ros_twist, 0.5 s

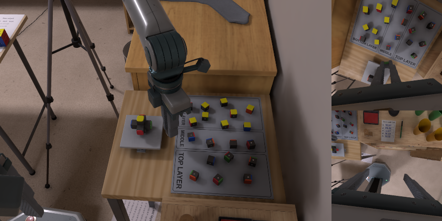R 422 -131 1196, 0 0 -100, 0 -100 0, 128. L 544 289 928, 0 0 -100, 59 -80 0, 17. Base. Camera 648 -196 1603, -14 62 -77, 98 17 -5

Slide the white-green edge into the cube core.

right_twist: {linear: {x: 0.000, y: 0.001, z: 0.000}, angular: {x: 0.00, y: 0.00, z: 0.00}}
right_gripper: {position: 0.128}
left_twist: {linear: {x: -0.046, y: 0.017, z: -0.018}, angular: {x: 0.01, y: -0.01, z: -0.71}}
left_gripper: {position: 0.009}
cmd_vel: {linear: {x: 0.000, y: 0.000}, angular: {z: 0.000}}
